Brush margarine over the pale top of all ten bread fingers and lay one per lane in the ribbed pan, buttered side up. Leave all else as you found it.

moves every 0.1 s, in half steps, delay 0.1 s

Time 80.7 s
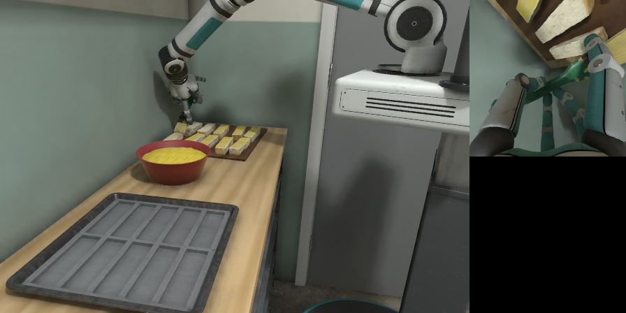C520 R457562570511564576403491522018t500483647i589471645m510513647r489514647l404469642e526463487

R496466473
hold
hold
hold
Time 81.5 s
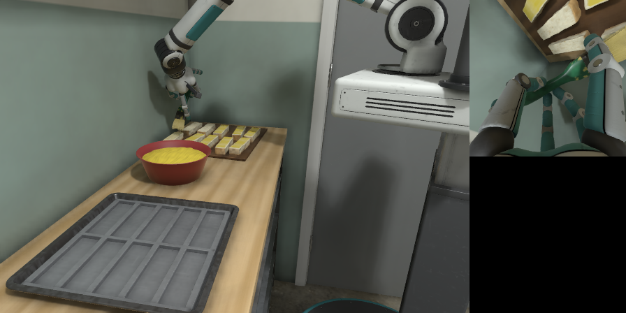C520 R456554553505560580401492512018t500483647i589471645m510513647r489514647l404469642e528452477

R495470397509480495500
R497468398509482495500
R496468395509482495500
R498470394509480495500
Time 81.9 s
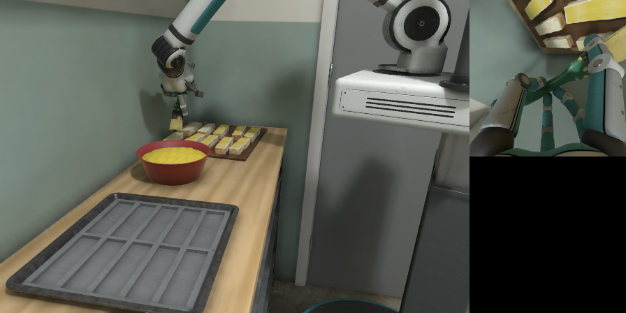C520 R454548530495554584400495497018t500483647i589471645m510513647r489514647l404469642e530443464

R499472395509480495500
R500474393508482496500
R503480393507482498500
R509488393507482498500
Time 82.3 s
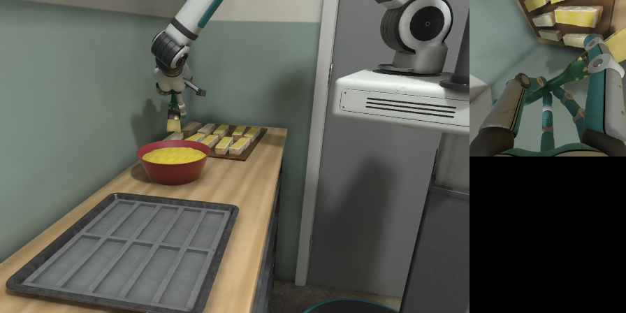C520 R454543507483548586402499482018t500483647i589471645m510513647r489514647l404469642e534437452

R512494392506482499500
R513500397503484500500
R514502415501488498500
R513502438501492498500
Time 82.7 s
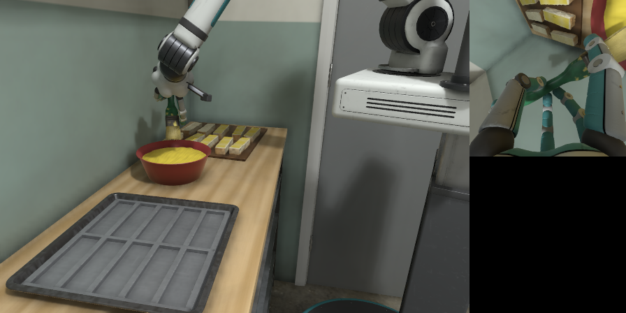C520 R456542485473546585405500470018t500483647i589471645m510513647r489514647l404469642e537435441

R508502468500496500500
R503500490
hold
hold
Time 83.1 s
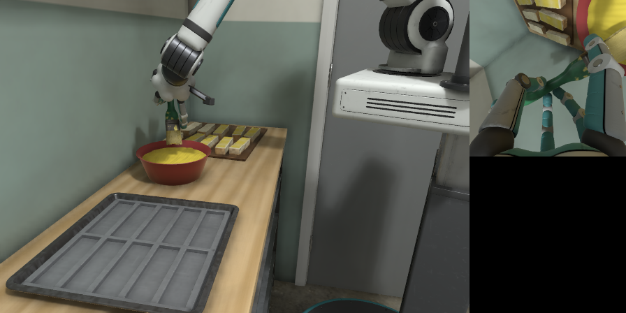C520 R456543480472545585405500468018t500483647i589471645m510513647r489514647l404469642e537435439

R502524501
R502550501
R502550501
R503536503
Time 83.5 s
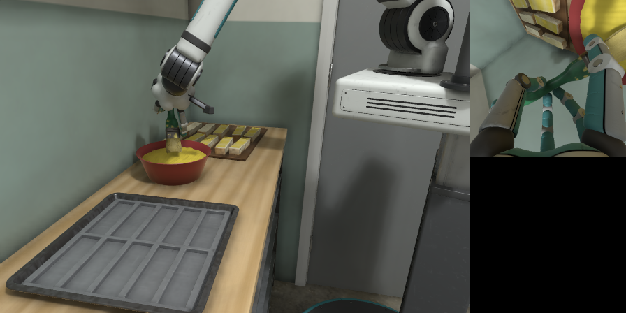C520 R456551480472545585405500469018t500483647i589471645m510513647r489514647l404469642e533440438

R505520504
R503506505
R500502513
R495500522
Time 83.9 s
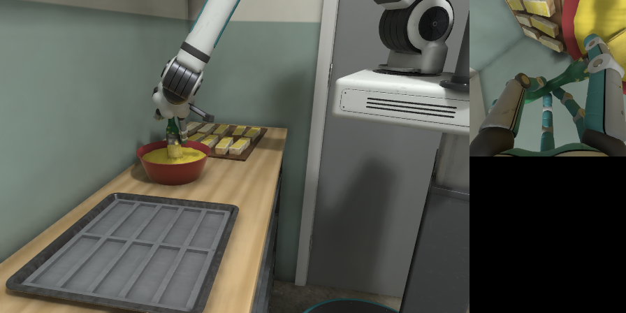C520 R456554482472546584405500468018t500483647i589471645m510513646r489514647l404469642e531442439

R493496530
R492490532
R494476526
R497458519
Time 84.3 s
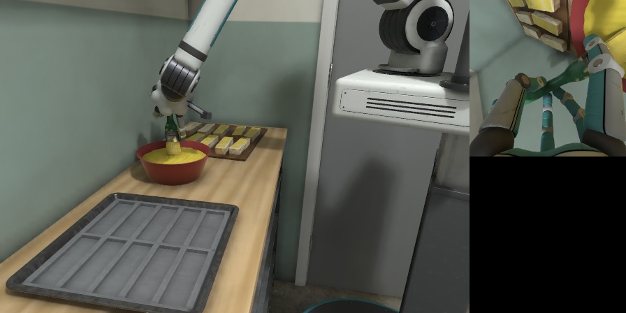C520 R453551488472546584405500468018t500483647i589471645m510513647r489514647l404469642e531441442

R496444520
R493442528499504502500
R484460547497512500500
R479480566497520500500
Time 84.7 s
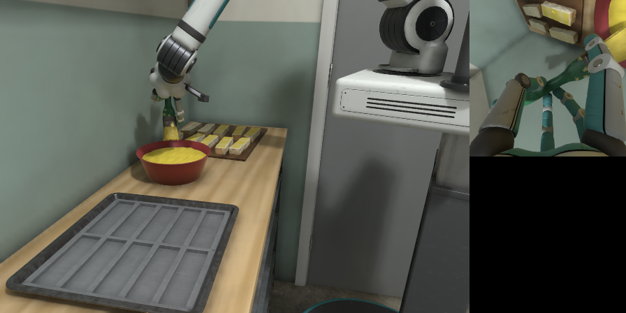C520 R450541496477547585403500474018t500483647i589471645m510513647r489514647l404469642e535436446

R479492571493526499500
R486496567488528498500
R496496554486528501500
R504496545484528500500
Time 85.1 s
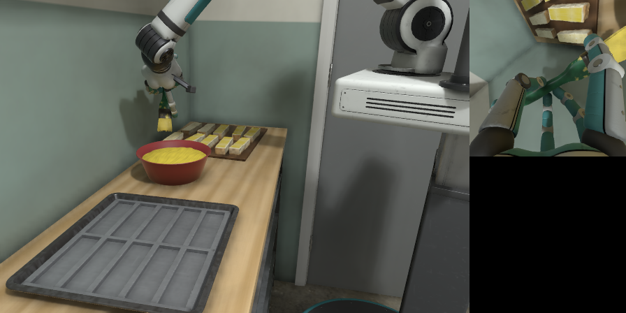C520 R448541508493553584400499492018t500483647i589471645m510513647r489514647l404469642e530441453

R507496542484526500500
R506498539484524500500
R506498531487520500500
R505498522490516499500
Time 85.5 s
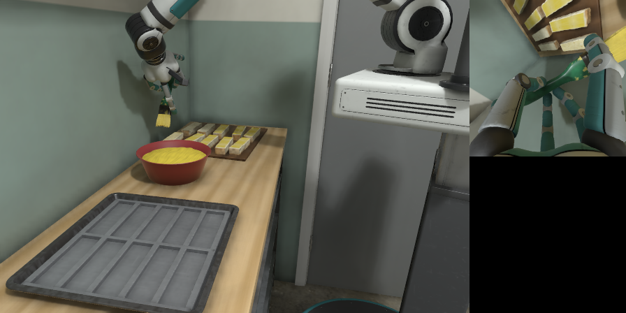C520 R449542516508562578401500511018t500483647i589471645m510513647r489514647l404469642e528445459

R505498512494508501500
hold
R503496500
hold
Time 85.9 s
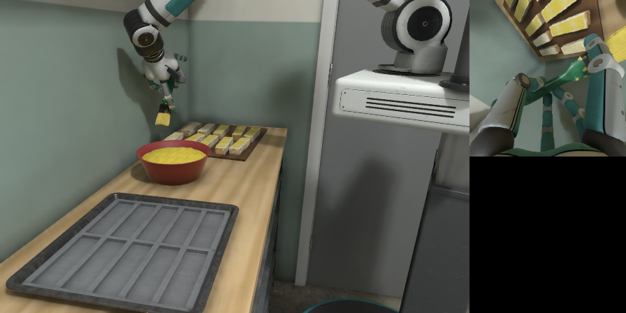C520 R449542518511564576401500514018t500483647i589471645m510513647r489514647l404469642e528446460

hold
hold
R505510522500502503500
R507522548501504506500
R507532566502506507500
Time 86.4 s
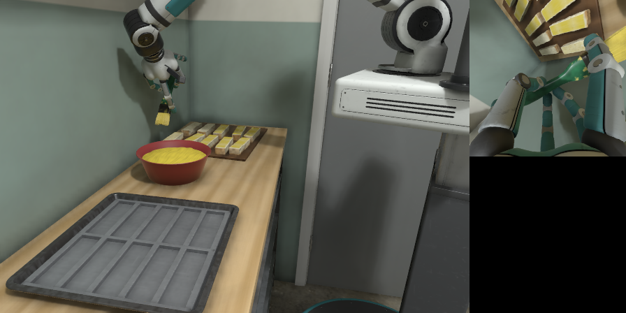C520 R450543521511564576401499515018t500483647i589471645m510513647r489514647l404469642e527447462

R508534572502508510500
R509540573502508510500
R509544567501506508500t499530479m500479489
R508550546501502506500
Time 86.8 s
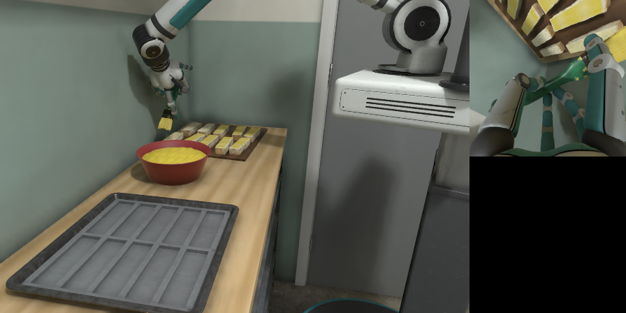C520 R450552536511564576402493521018t500483647i589471645m510513647r489514647l404469642e525454470

R505552525
R506544518502500501500
R506532524
R512516542
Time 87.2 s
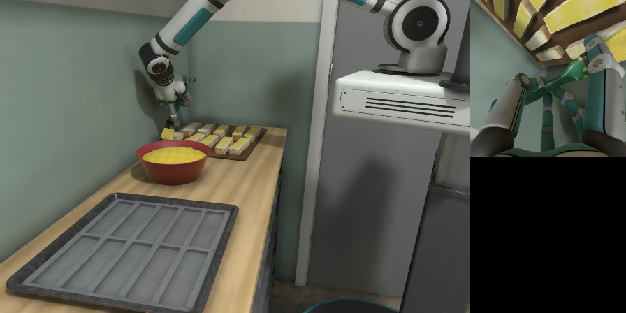C520 R451563543511564576403491522018t500483647i589471645m510513646r489514647l404469642e522460473

R514500548
R503480500
R491468445
R493490455
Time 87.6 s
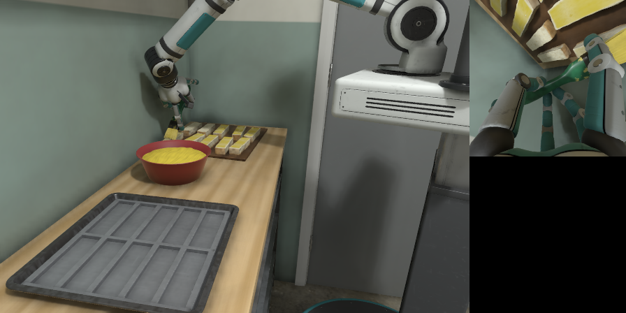C520 R452561546511564576403491521018t500483647i589471645m510513646r489514647l404469642e523458473

R504520501
R510526535
R511508546
R515498551
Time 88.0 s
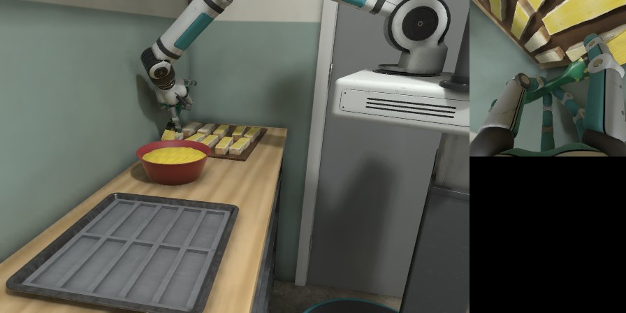C520 R452564546511564576403491522018t500483647i589471645m510513646r489514647l404469642e523461476

R518496554
R518496557
R515498557
R514498558
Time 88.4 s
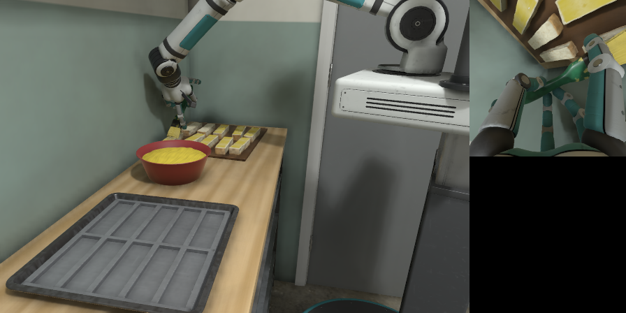C520 R455564558511564576403491522018t500483647i589471645m510513646r489514647l404469642e524462482

R517498558
R516498553
R512496542
R505482512
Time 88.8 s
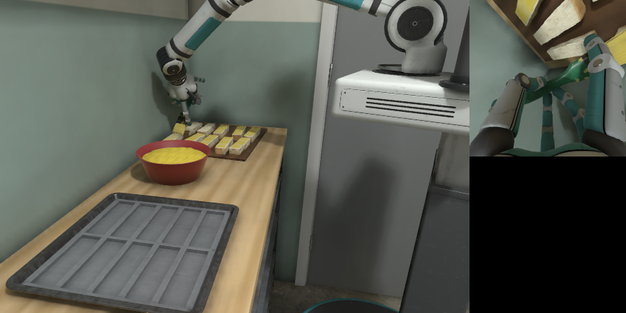C520 R457564570511564576403491522018t500483647i589471645m510513646r489514647l404469642e526464487

R504470485
R532470493502502494500
R568482518505504488500
R584494534506504487500
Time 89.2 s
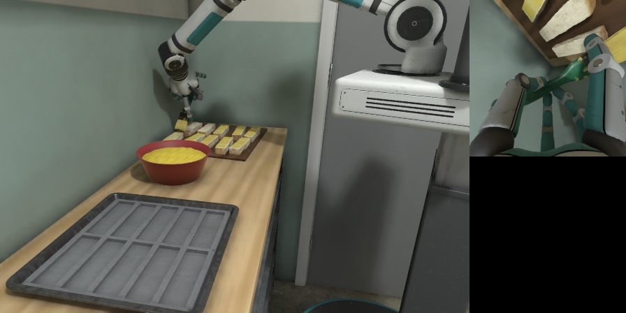C520 R462559570513563577403494522018t500483647i589471645m510513646r489514647l404469642e529458487

R580502533506504487500
R552516528
R524524525t499530479m501480490r502476487
R511516530
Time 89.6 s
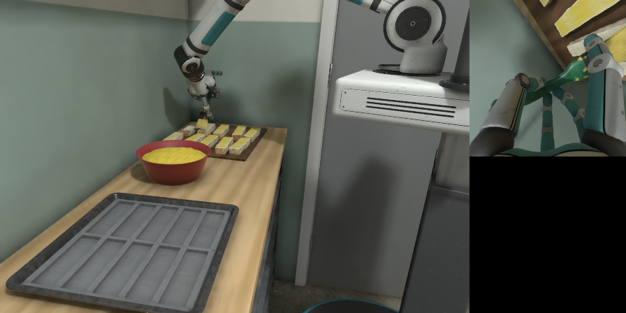C520 R476561577519559578403500524018t500483647i589471645m510513646r489514647l404469642e531458491

R512504539
R514500548
R516498555
R518498557
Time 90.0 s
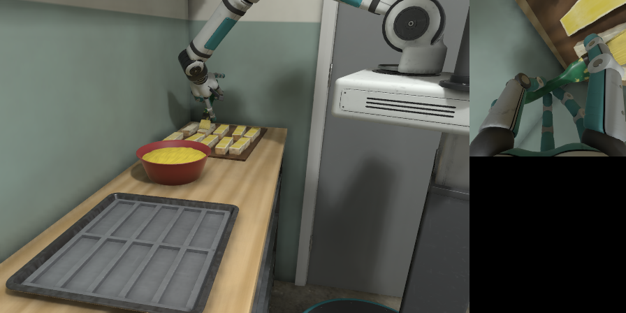C520 R478563586520559578403500524018t500483647i589471645m510513646r489514647l404469642e532461496

R518498557
R516498555
R518498554
R516498550
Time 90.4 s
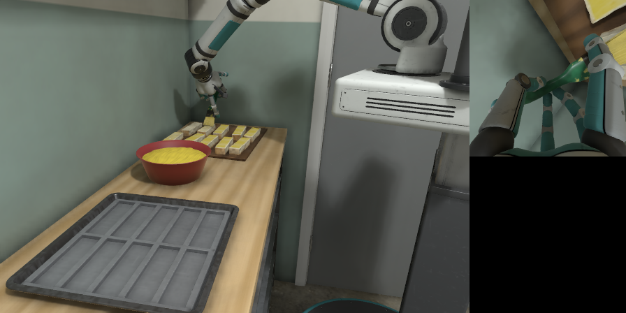C520 R481563598520559578403500524018t500483647i589471645m510513646r489514647l404469642e534465501

R512494539
R505482509
R496472476
R487472444
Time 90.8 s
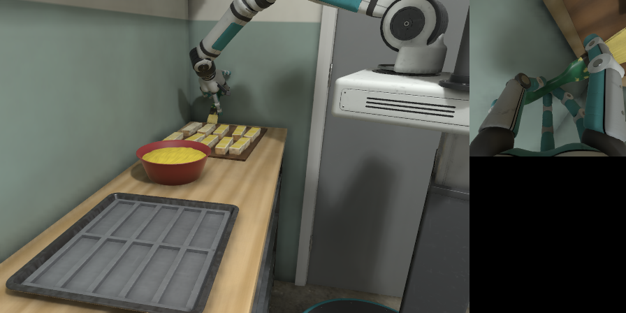C520 R482561604519559578403500524018t500483647i589471645m510513646r489514647l404469642e536463502

R482484425
R480494415
R481498414
R481502416
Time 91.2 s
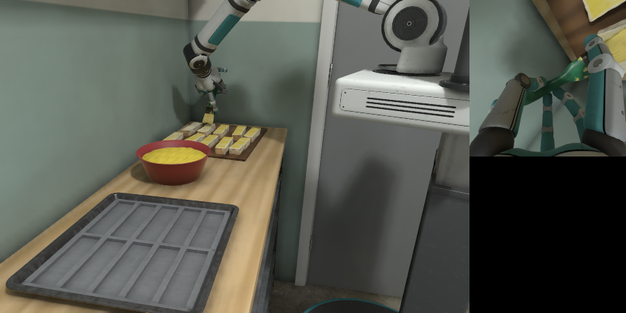C520 R478558587519559579403500524018t500483647i589471645m510513646r489514647l404469642e533457493

R483510423
R494518461
R503524505
R514518546
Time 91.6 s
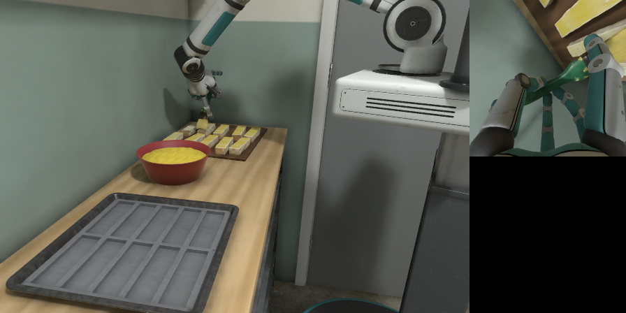C520 R475561575519559579403500524018t500483647i589471645m510513646r489514647l404469642e531458490

R516502555500500500500
R505480504
R490466447
R490488455
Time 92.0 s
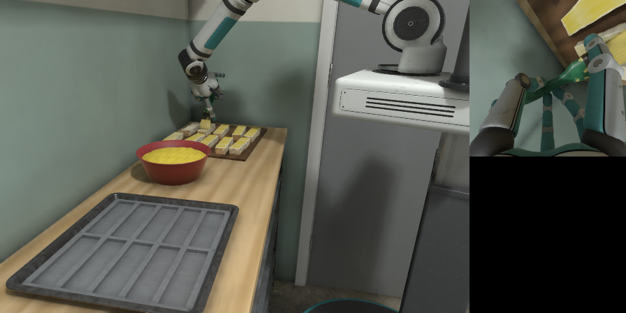C520 R476560580519559578403500524018t500483647i589471645m510513646r489514647l404469642e531456490

R503522500
R511528533
R512508544
R516498550
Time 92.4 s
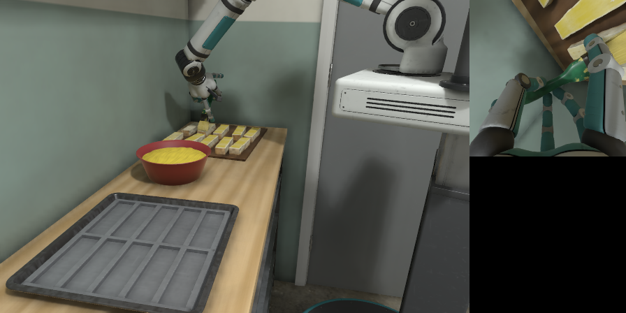C520 R476563581520559578403500524018t500483647i589471645m510513646r489514647l404469642e531459492

R518496554t499530478m501481491
R518498557t499530478
R517500558t499530479
R517500558
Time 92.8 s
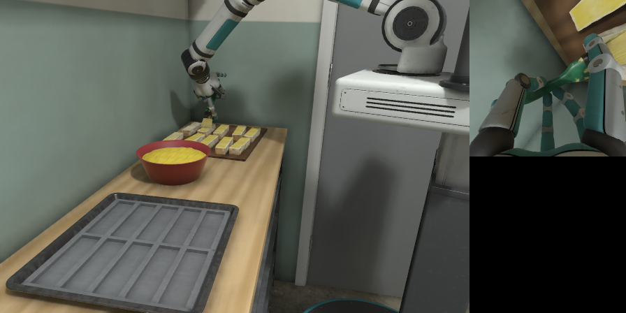C520 R479563593520559578403500524018t500483647i589471645m510513646r489514647l404469642e533463498

R518498557
R517498551
R512494539t499530479
R503476505t499530479
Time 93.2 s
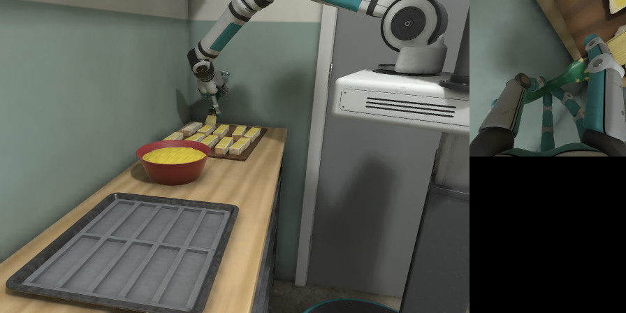C520 R482563604520559578403500524018t500483647i589471645m510513646r489514647l404469642e535466503

R496460473t499530479
R496466473t499530478
Rt499530478
Rt499530478
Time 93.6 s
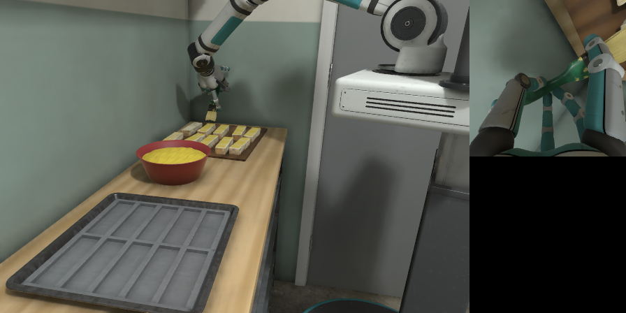C520 R482557601519559579403500524018t500483647i589471645m510513646r489514647l404469642e536461501

R502500501t499530479
R501498498
hold
R501496496t499530478
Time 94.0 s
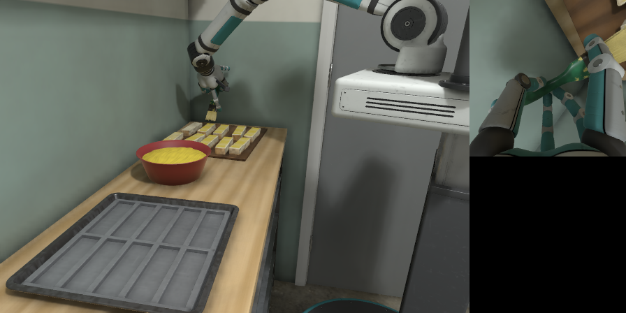C520 R481557601520559578403500524018t500483647i589471645m510513646r489514647l404469642e536461501

Rt499530478
Rt499530479
Rt499530479
Rt499530479
Rt499530479
R497494479500498500500t499530479
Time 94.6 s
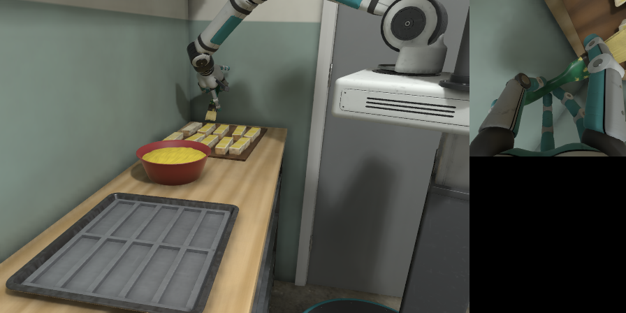C520 R481557600519559579403500524018t500483647i589471645m510513646r489514647l404469642e536461501

R488488443503492500500t499530479
R482484412504488501500t499530479
R481480398504488501500t499530479
R479480394504488498500t499530479
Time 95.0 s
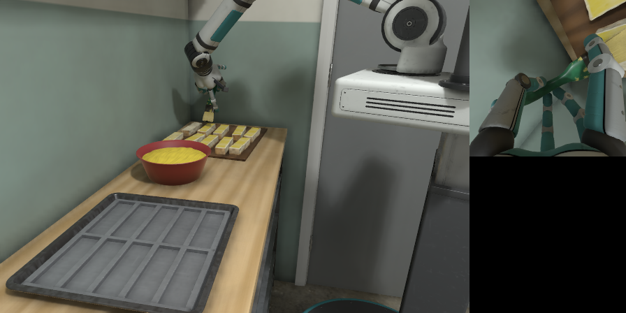C520 R477554581512556582401499516018t500483647i589471645m510513646r489514647l404469642e535452492

R478482395504486498500t499530479
R479482397503486500500t499530479
R481480395503486500500t499530479m501481492
R481480395504488501500t499530479
